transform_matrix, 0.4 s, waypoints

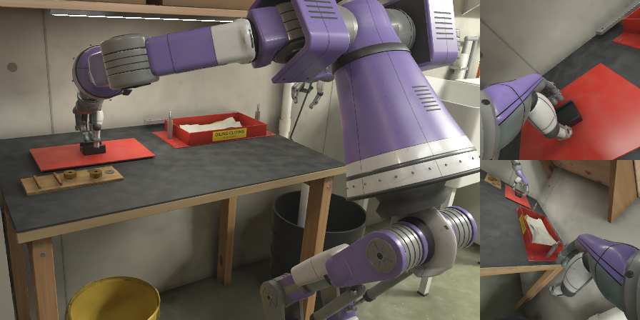R 529 -281 108, 17 20 -97, 61 74 26, 42, tips 15 18 124, 24 75 125, 7 75 125, -10 40 67. L 561 454 42, 0 0 -100, -100 2 0, 55, tips 15 -12 124, 24 -82 125, 6 -82 125, -10 -40 66. Base. Camera -628 776 433, 77 -53 -34, -55 -83 7
right matrix: -0.771 0.615 0.169 0.529 0.637 0.744 0.200 -0.281 -0.003 0.262 -0.965 0.108; gripper: 0.042; thumb: 0.015 0.018 0.124; index: 0.024 0.075 0.125; middle: 0.007 0.075 0.125; ring: -0.010 0.040 0.067
left matrix: -0.019 -1.000 0.004 0.561 -1.000 0.019 0.001 0.454 -0.001 -0.004 -1.000 0.042; gripper: 0.055; thumb: 0.015 -0.012 0.124; index: 0.024 -0.082 0.125; middle: 0.006 -0.082 0.125; ring: -0.010 -0.040 0.066
base: 0.000 0.000 0.000

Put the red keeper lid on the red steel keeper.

right matrix: -0.771 0.615 0.169 0.529 0.637 0.744 0.200 -0.281 -0.003 0.261 -0.965 0.108; thumb: 0.015 0.019 0.124; ring: -0.010 0.041 0.066
left matrix: -0.019 -1.000 0.002 0.561 -1.000 0.019 0.001 0.455 -0.001 -0.002 -1.000 0.023; gripper: 0.056; middle: 0.006 -0.083 0.125
